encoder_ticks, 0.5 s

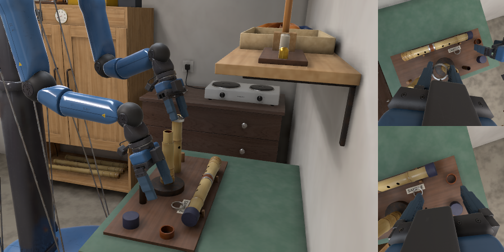R joints 7 6 82 0 -63 0, 561 -273 133, 42 -5 -91, -12 -99 0, 94. L joints -27 11 100 0 -84 -1, 542 -23 275, 41 -22 -89, -48 -88 -1, 41. Torso joints 816. Base. Camera 854 -1107 623, -23 92 -32, 97 26 4
2125,2114,2985,2047,1331,2049,94,1739,2176,3189,2051,1095,2032,41,816,0,0,2048

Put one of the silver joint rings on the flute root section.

2125,2114,2985,2047,1331,2049,94,1679,2164,3164,2045,1132,2054,31,816,0,0,2048
